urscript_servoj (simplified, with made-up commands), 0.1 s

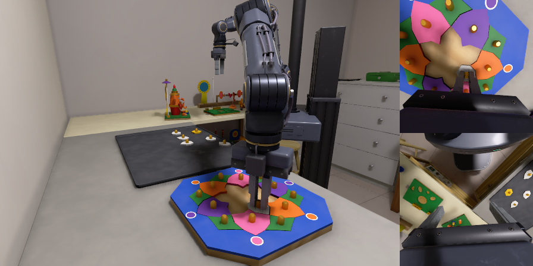R joints -30 10 4 107 -18 75 40, 342 -90 281, 0 0 -100, 0 100 0, 110. L joints 75 40 -26 67 21 56 -26, 69 745 34, 0 1 -100, -96 26 0, 11. Torso joints 510. Base. Camera 56 1183 304, 29 -92 -27, -95 -30 -2
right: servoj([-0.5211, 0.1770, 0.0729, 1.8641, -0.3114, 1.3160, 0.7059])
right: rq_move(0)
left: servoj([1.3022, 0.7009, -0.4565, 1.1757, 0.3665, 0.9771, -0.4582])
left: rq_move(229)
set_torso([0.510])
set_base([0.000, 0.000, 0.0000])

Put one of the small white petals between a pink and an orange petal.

left: servoj([1.3070, 0.7056, -0.4558, 1.1676, 0.3674, 0.9829, -0.4599])
left: rq_move(190)
set_base([0.000, 0.000, -0.0003])
